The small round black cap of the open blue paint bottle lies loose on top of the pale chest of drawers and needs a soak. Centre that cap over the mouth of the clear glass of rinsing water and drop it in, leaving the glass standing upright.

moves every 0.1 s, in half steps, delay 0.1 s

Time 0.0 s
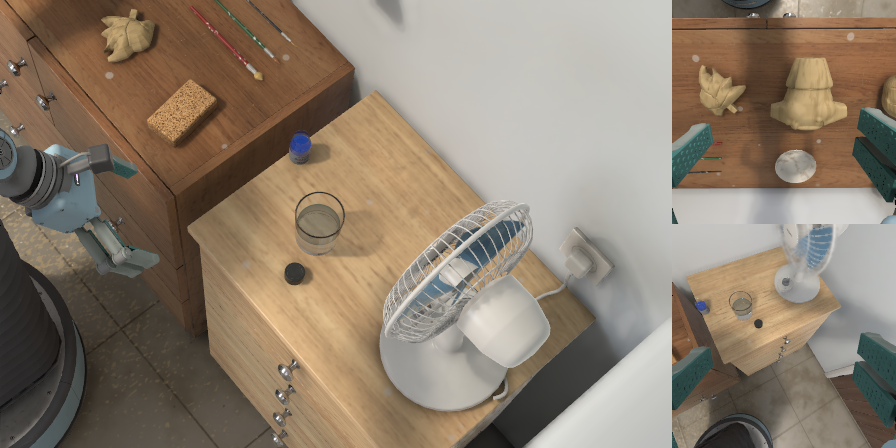C567 R461810380565575505520490402120e406765319 L411869537500600500435500576120e368829500

hold
R508512506500498500500
R522532515499494502500
R537554524499492504500
R548572529501488504500
R553582532501486504500
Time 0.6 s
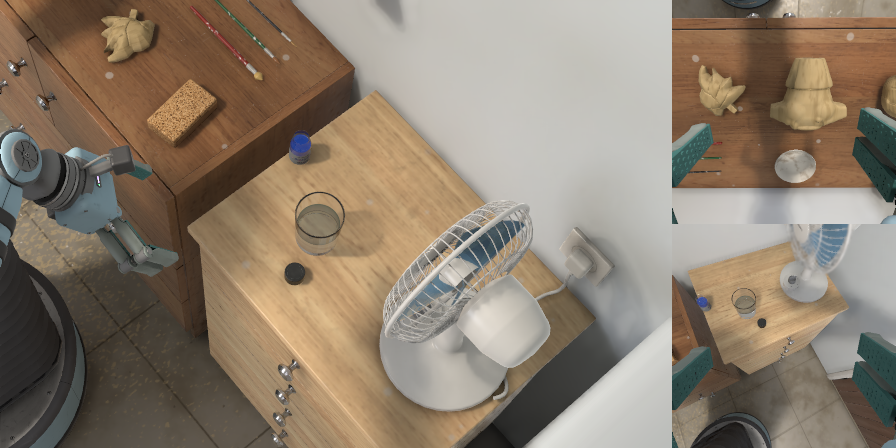C567 R467818383563577508524489404120e415769320 L411869537500600500435500576120e368829500

R555588532501486504500
R552590528502486501500
R545588526504486499488
R545592524504486499500
R546594522506486499478
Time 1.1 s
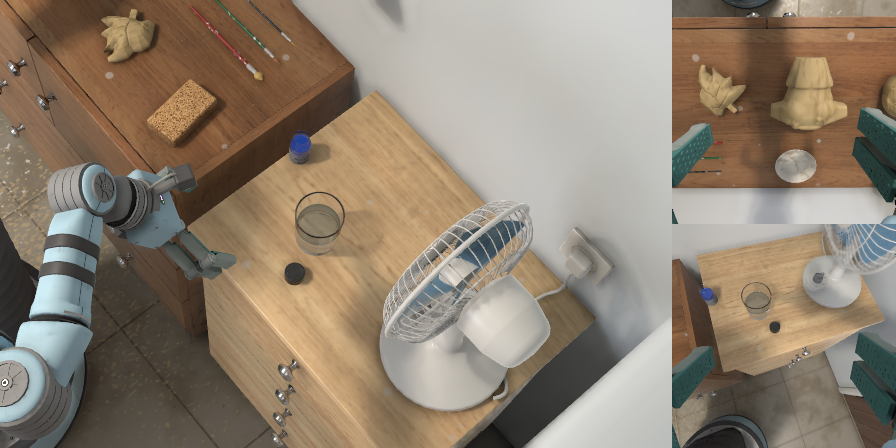C567 R481843391559579518538492408112e434797322 L411869537500600500435500576120e368829500

R546596518507488496500e504566501 Le498500500
R543596514509486494483e494576501
R540598511509484494500
R537600507511486493484
R534598504510486491500
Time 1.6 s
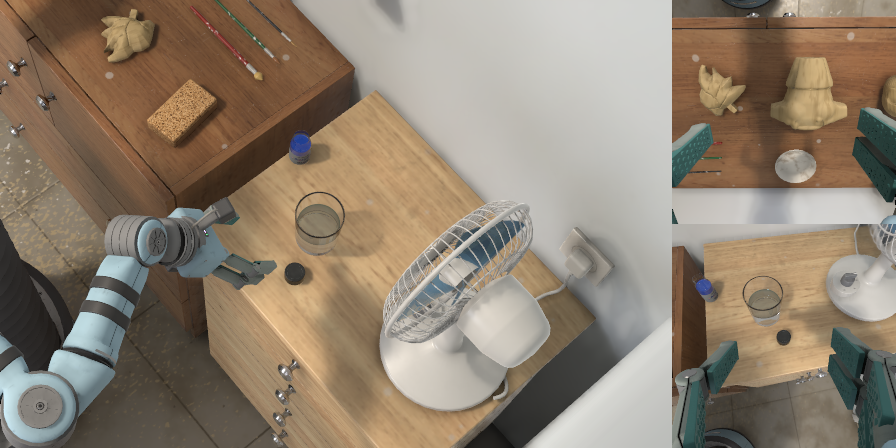C567 R493869395558575531550497414081e435822322 L411869537500600500435500576120e368829500

R529596501510488489484
R525588500510490489500
R518578500510492489500
R514562499508494490500
R510550498506496492500
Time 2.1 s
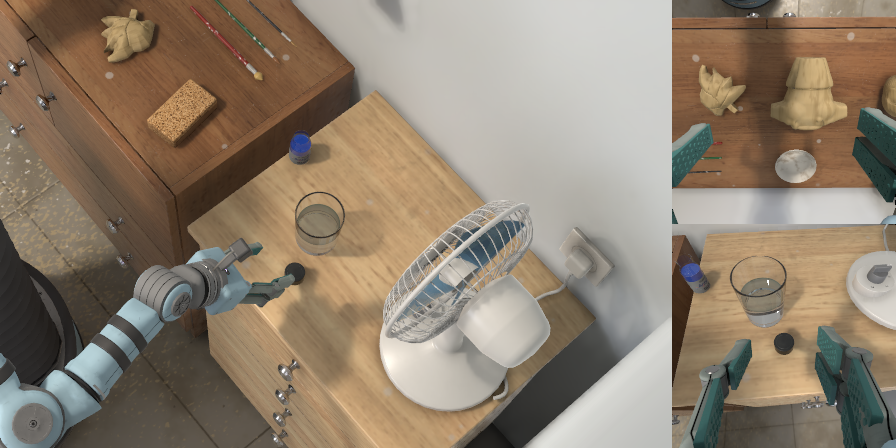C567 R500893395560567544559500419060e425846326 L411869537500600500435500576120e368829500

R506530499503498495500
R502514500
hold
hold
R500500502
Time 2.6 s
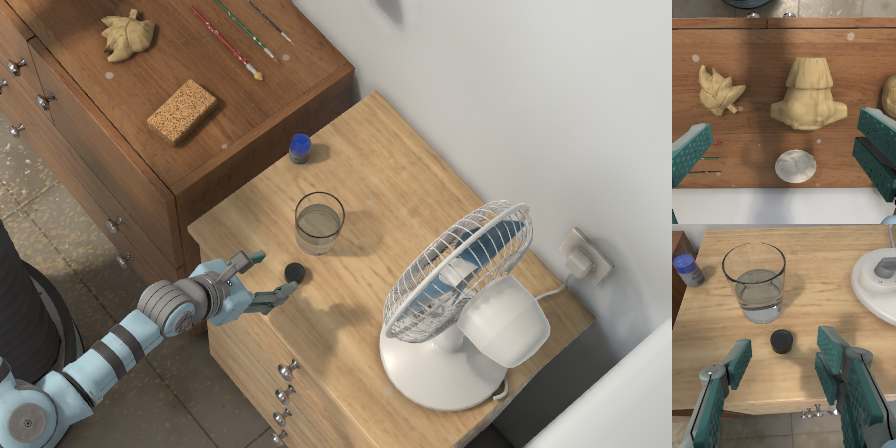C567 R501899395561565546560500420060e422853328 L411869537500600500435500576120e368829500

R508510508
R518524514500500500489
R524534521
R526540522
R526540520
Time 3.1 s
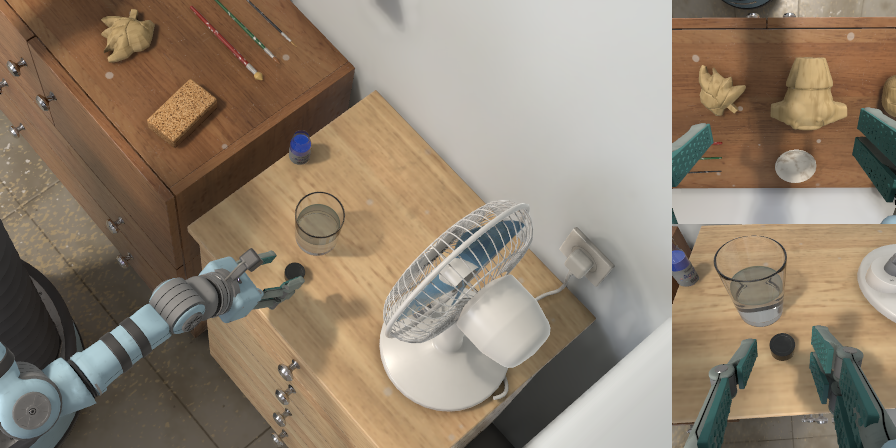C567 R505904398561565546560500420049e422859335 L411869537500600500435500576120e368829500

R521536518
R516530515
R513524511
R510518508
R507512504
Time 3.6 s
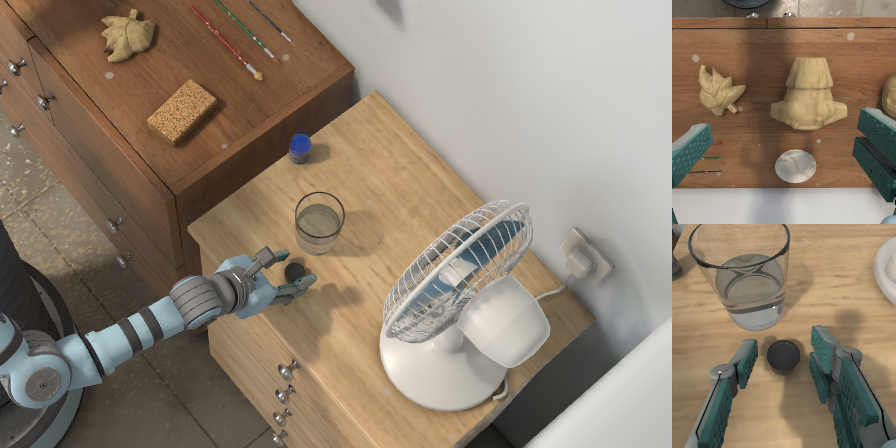C567 R510913403561565546560500420049e423865347 L411869537500600500435500576120e368829500

R503506503
hold
hold
R500498500500500500479
hold
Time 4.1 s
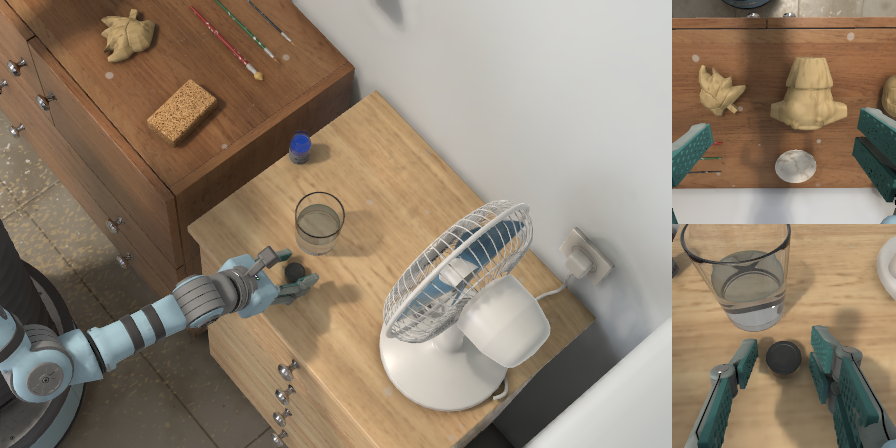C567 R511914403561565546560500420049e423866350 L411869537500600500435500576120e368829500

hold
hold
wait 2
R500500498500500500494
hold
hold
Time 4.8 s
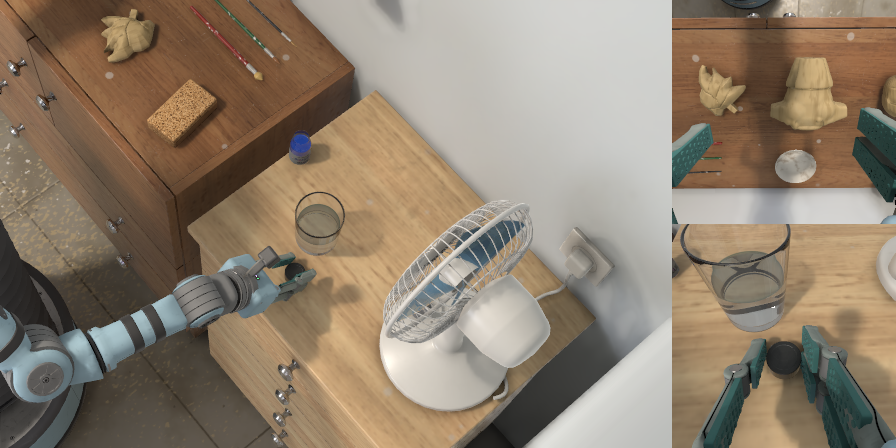C567 R511914403561565546560500420032e423866350 L411869537500600500435500576120e368829500

hold
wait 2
R496478499
R493454498
R493432498
R495416503501498498500
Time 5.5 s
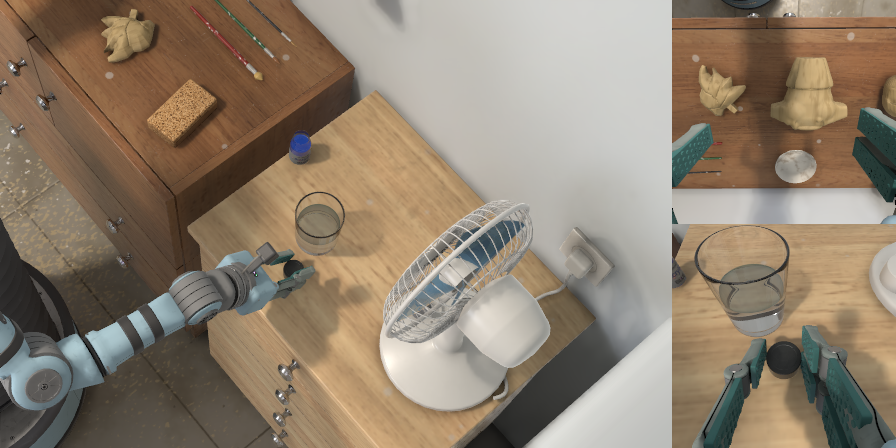C567 R510908402561565546560500420032e423865347 L411869537500600500435500576120e368829500

R501408514
R513410528
R527430545502500500500
R537454557
R537482559501500498500
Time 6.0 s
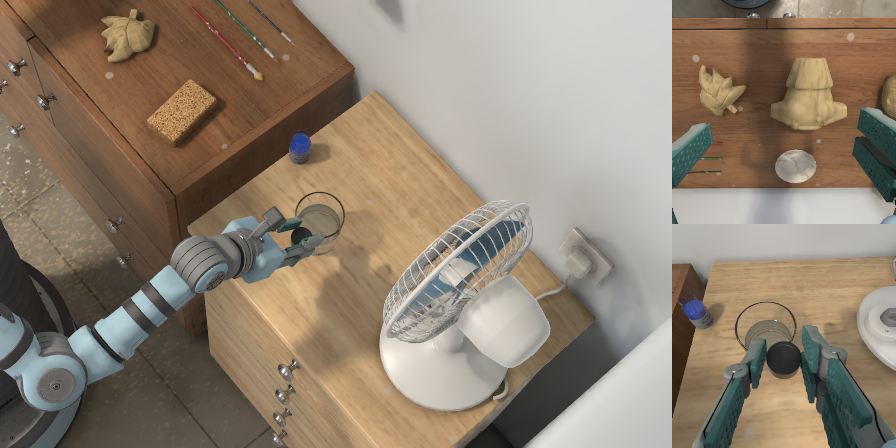C567 R514887409561564547560500420032e430859345 L411869537500600500435500576120e368829500

R531504550
R522514538
R515516527
R505510513
R501504504
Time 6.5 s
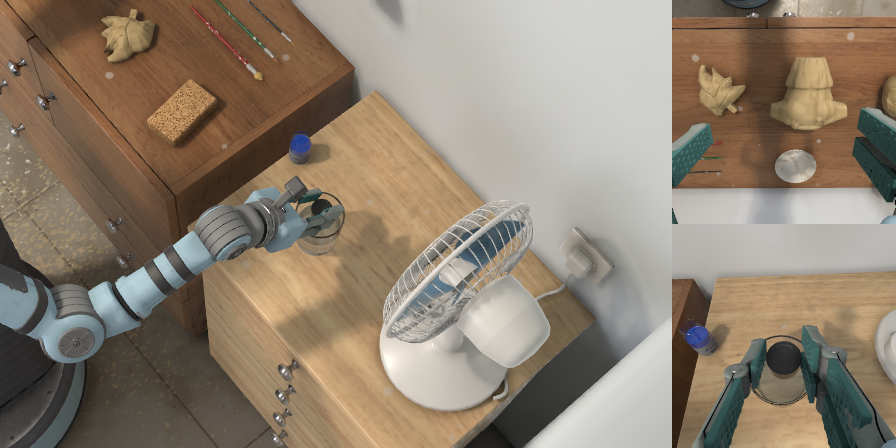C567 R520888420561563547560500420032e434861362 L411869537500600500435500576120e368829500

hold
hold
R500500500500500500527
hold
hold
hold
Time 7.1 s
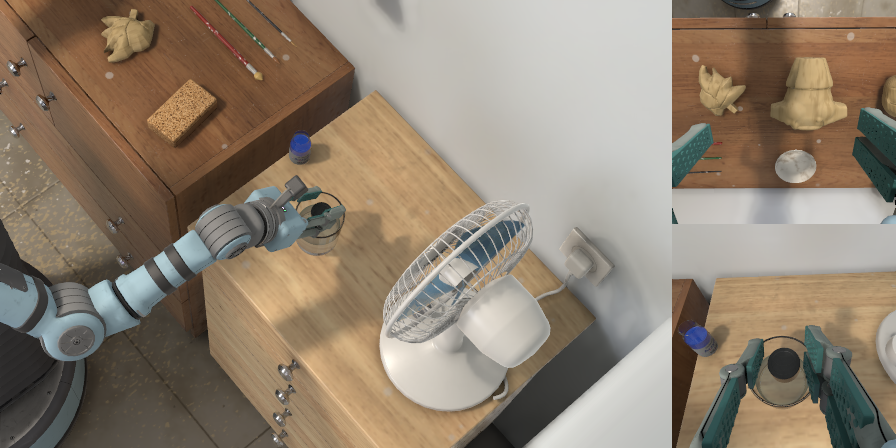C567 R520889420562563547560500420045e434862363 L411869537500600500435500576120e368829500

hold
hold
R498496499
R490482494
R482464486
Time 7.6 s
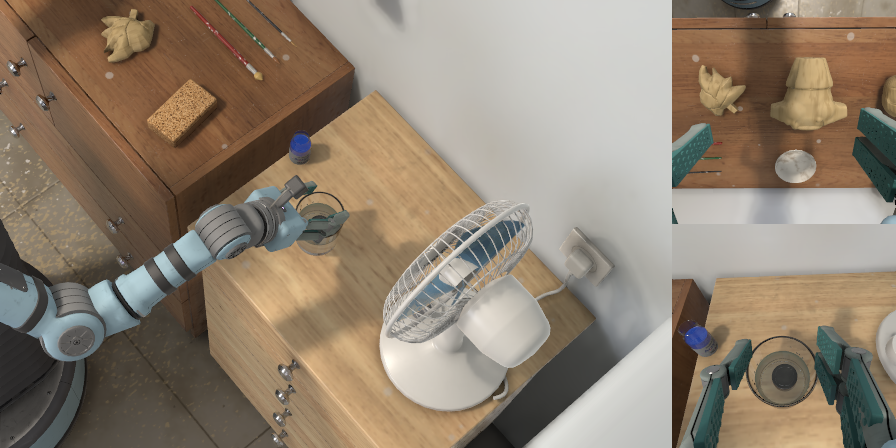C567 R520888420562563547560500420060e434862363 L411869537500600500435500576120e368829500

R471450476
R462444470
R457450469
R460460471
R467470475
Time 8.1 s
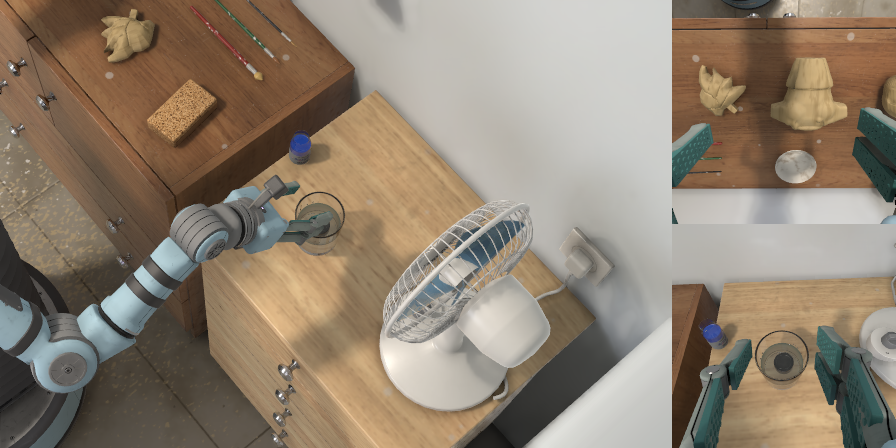C567 R512876414562563546560500420060e433858350 L411869537500600500435500576120e368829500

R475478481
R485488489
hold
hold
hold
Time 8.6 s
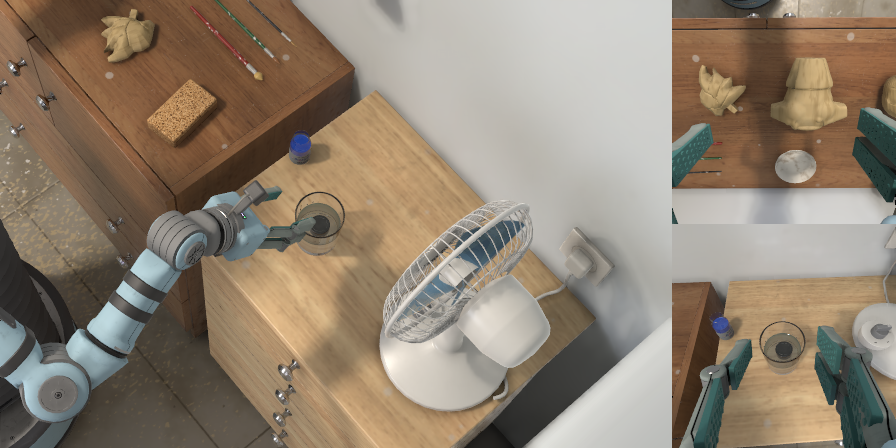C567 R506871410562563547560500420060e432852340 L411869537500600500435500576120e368829500

hold
hold
hold
hold
hold
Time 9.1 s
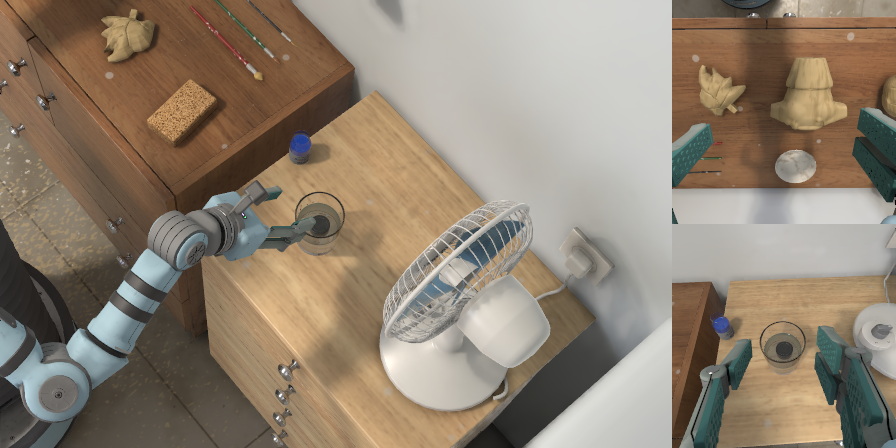C567 R506871410562563547560500420060e433852340 L411869537500600500435500576120e368829500

hold
hold
hold
hold
hold
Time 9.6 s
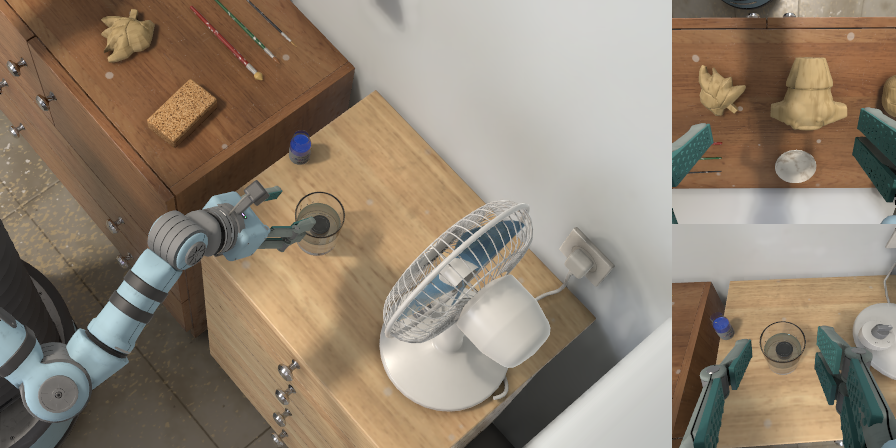C567 R506871410562563547560500420060e433852340 L411869537500600500435500576120e368829500

hold
hold
hold
hold
hold
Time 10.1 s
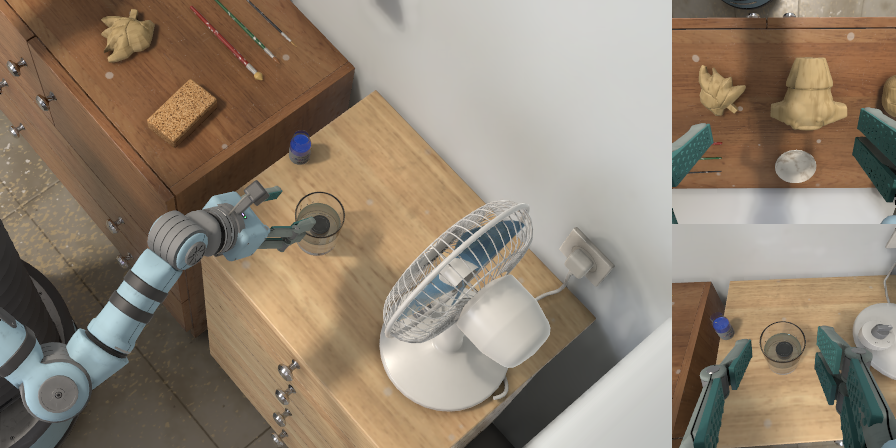C567 R506871410562563547560500420060e433852340 L411869537500600500435500576120e368829500

done
